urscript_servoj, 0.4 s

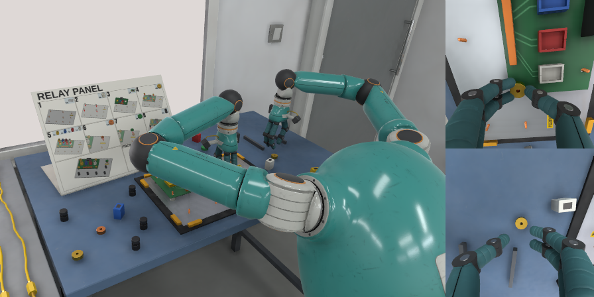R joints 120 66 -73 103 102 -94 -36, 512 -156 63, 1 0 -100, -18 98 0, 30, tips 0 -24 146, 12 23 147, -12 23 147. L joints 109 61 -59 116 98 -100 -108, 448 120 45, 0 0 -100, 99 -14 0, 13, tips 0 15 145, 12 -14 146, -12 -15 146. Torso joints 354. Base. Camera -304 712 623, 70 -54 -46, -58 -81 8
servoj([2.0896, 1.1558, -1.2688, 1.7979, 1.7762, -1.6374, -0.6246]) # right
rq_move(194) # right
set_thumb([0.000, -0.024, 0.146]) # right
set_index([0.012, 0.023, 0.147]) # right
set_middle([-0.012, 0.023, 0.147]) # right
servoj([1.9076, 1.0701, -1.0309, 2.0191, 1.7111, -1.7464, -1.8828]) # left
rq_move(229) # left
set_thumb([0.000, 0.015, 0.145]) # left
set_index([0.012, -0.014, 0.146]) # left
set_middle([-0.012, -0.015, 0.146]) # left
set_torso([0.354])
set_base([0.000, 0.000, 0.0000])

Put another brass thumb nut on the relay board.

servoj([2.0848, 1.1555, -1.2709, 1.7997, 1.7741, -1.6333, -0.6246]) # right
rq_move(193) # right
set_thumb([0.000, -0.025, 0.146]) # right
servoj([1.8916, 1.0546, -1.0116, 2.0231, 1.6995, -1.7629, -2.6517]) # left
rq_move(255) # left
set_thumb([0.000, 0.003, 0.140]) # left
set_index([0.012, -0.005, 0.143]) # left
set_middle([-0.012, -0.005, 0.143]) # left
set_torso([0.355])
